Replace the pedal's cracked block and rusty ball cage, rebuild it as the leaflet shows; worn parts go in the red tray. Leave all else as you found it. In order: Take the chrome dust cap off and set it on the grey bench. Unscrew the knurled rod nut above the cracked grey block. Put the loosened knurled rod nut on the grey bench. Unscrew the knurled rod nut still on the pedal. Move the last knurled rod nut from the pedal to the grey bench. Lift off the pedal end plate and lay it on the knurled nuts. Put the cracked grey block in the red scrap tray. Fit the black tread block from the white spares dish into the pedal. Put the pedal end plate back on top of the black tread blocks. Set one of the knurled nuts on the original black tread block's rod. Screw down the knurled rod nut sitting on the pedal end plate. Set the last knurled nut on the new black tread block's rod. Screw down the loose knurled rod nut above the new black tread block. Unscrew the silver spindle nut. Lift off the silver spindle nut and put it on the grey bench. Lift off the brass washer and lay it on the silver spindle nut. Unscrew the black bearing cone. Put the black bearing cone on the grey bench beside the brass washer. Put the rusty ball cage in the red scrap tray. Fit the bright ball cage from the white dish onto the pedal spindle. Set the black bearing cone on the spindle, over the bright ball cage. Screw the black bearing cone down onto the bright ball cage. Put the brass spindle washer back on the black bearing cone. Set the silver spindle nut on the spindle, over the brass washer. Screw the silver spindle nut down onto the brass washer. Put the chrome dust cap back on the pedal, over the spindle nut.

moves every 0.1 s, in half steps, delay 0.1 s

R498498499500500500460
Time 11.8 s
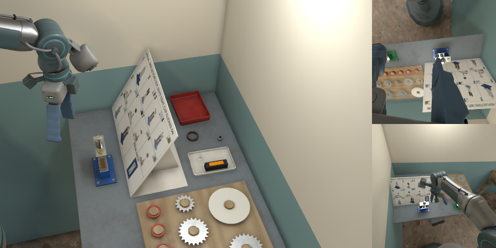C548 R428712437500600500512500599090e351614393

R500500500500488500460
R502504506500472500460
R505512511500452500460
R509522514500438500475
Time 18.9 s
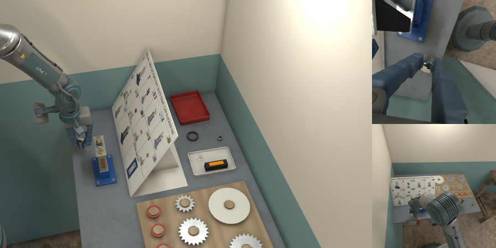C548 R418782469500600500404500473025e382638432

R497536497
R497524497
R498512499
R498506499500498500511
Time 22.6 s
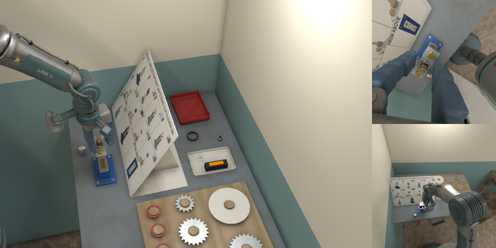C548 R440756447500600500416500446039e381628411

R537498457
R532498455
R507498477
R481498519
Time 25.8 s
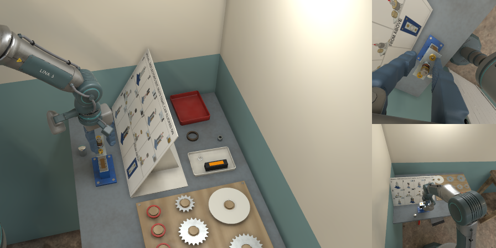C548 R440756448500600500416500446039e381628412

R540498452
R532498455
R508498479
R480498517
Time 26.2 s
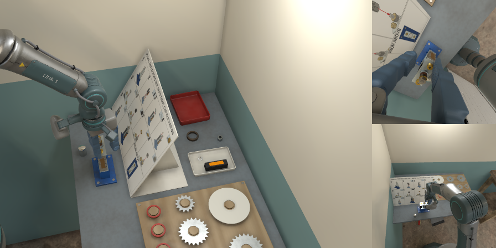C548 R445757441499600500416500446039e383628409

R465496544
R477496541
R501496518
R526498477
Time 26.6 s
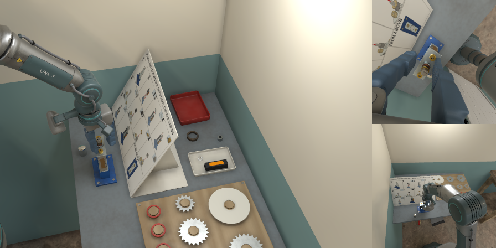C548 R440756448500600500416500446039e381628411

R540498452
R532498455
R508498479
R480498517
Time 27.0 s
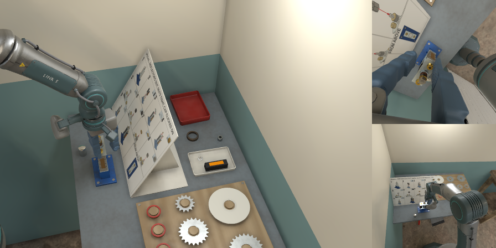C548 R444756441499600500416499446039e383628409

R463496543
R469496537
R488496514
hold
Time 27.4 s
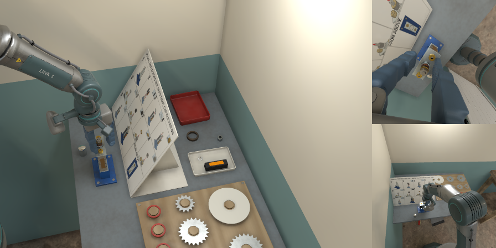C548 R440756447500600500416500446039e380627411

hold
R499496490495508510492
R501492483488516521480
R506494477484520528500
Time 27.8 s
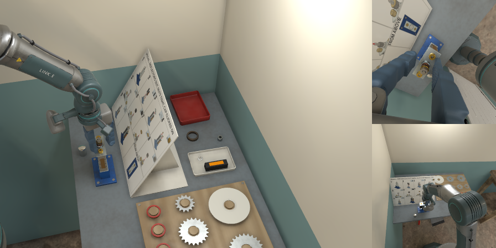C548 R440756447498600499415498447037e381628411

R503496476485520532500
R502496480487518527500
R502496487490514522500
R502494499493510512500
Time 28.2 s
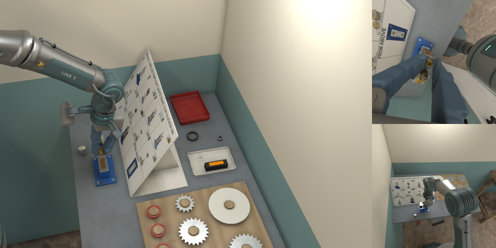C548 R442756443475596490411473462019e392636414

R503494510
R503496510500500500500
R502500501
R503504495
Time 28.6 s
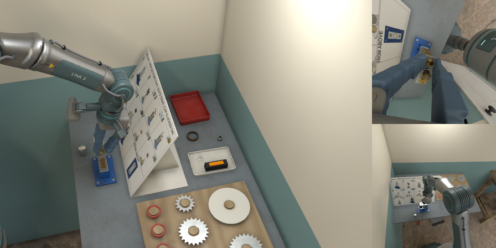C548 R442755444471595488412469465019e394638415

R502506493
R501510491
R501510491
R500510494
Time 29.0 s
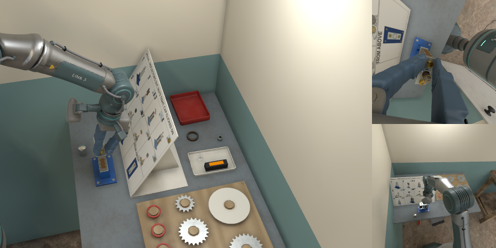C548 R442756443471595489412469465019e395638415

R501508496
R499506496
R499504496499500498490
hold
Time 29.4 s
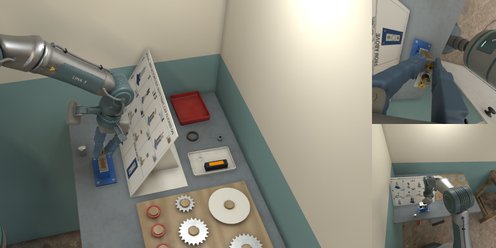C548 R442757442471595489412469465019e395638415

hold
hold
hold
R498500499500500500497
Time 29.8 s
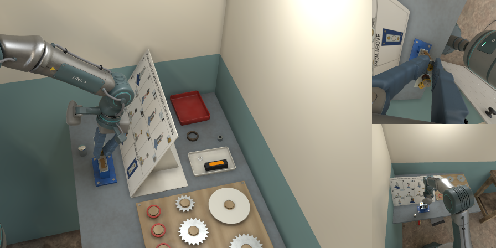C548 R442757442471595488412469465012e395638415

R498500499500500500497
R498500499502500499497
R498500499502500499497
R498500499500500500505
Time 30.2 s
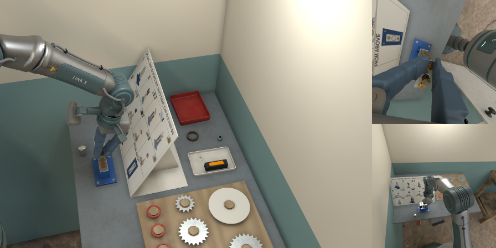C548 R442757442471595489412469465012e395638415

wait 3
R498498499
hold
R498496499
hold
hold
R498494499
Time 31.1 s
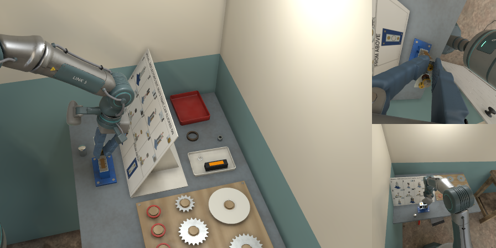C548 R442757442471595488412469465012e395638415

hold
R498490499
R498486499
R498478499
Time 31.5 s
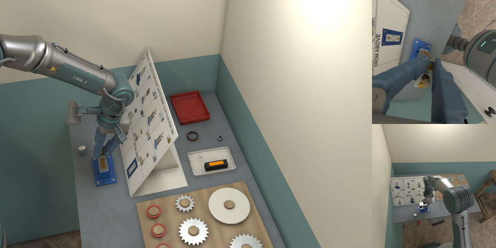C548 R442757442471595488412469465012e394638415

R498472494
R502476474500502500500
R508490464
hold
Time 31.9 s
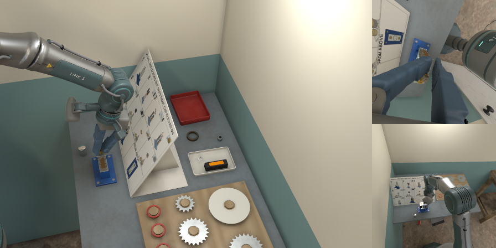C548 R443753440471595489411469466007e393636412

hold
hold
R498496499
R499494496500500500512
